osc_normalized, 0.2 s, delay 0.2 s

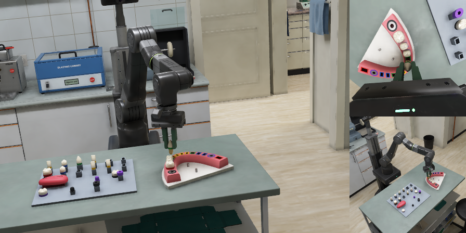R 644 140 976, 0 0 -100, -40 -92 1, 18. Base. Camera 2191 44 1567, -95 7 -30, 10 99 -8

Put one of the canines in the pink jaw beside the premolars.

[0.003, 0.000, -0.014, 0.000, 0.000, 0.000, 1.00, 0.000, 0.000, 0.000]
